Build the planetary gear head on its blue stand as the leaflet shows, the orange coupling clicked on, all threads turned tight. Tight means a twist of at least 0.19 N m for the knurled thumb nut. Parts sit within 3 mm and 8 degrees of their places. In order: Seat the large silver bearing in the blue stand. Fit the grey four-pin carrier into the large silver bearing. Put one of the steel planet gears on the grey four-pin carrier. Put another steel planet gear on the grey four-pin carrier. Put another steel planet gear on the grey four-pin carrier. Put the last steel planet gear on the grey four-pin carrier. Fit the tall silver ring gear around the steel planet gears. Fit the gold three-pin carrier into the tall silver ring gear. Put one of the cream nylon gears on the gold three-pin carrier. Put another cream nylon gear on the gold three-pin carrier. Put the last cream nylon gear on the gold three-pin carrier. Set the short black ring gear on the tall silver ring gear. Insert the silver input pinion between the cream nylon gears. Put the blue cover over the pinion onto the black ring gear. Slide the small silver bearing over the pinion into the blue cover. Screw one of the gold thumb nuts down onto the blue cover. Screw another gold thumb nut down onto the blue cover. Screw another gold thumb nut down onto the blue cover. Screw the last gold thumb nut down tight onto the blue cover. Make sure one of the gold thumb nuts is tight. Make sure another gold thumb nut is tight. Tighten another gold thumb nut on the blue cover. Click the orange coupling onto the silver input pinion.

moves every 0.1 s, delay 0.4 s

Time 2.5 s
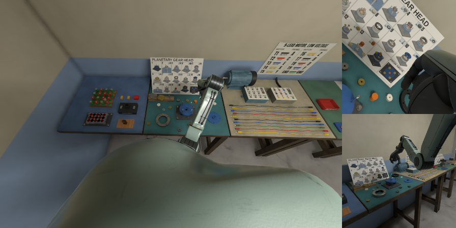C560 R560676393511599500497501600030t521521633i522588630m508553590r487548580e524652293

R528538517502508496500t500500499i500501500m500499500r499500500
R526538516502508496500t500501498i500499500m500499500r500500501
R523537514502507496500t500498499i499505502m500500502
R517531511502505497500
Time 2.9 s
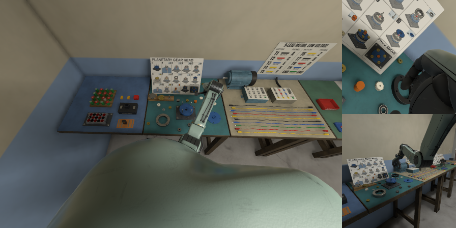C560 R572691400515599499508500600025t522525630i523586630m508553589r487548580e526650295

R510523507502503498500
R504513503
R501504501
R500500500
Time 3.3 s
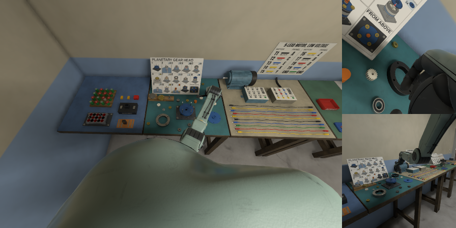C560 R583707406519598498519498598023t522526628i522585630m508552589r487548580e530645301

hold
hold
R499506501
R499512501
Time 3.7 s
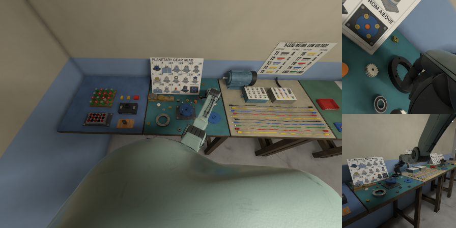C560 R585712408521598499520497598025t522526628i522587631m508552590r487548580e531643303

R499519501
R499522501500500499500
R499519500
R500512500t500501500i500498500
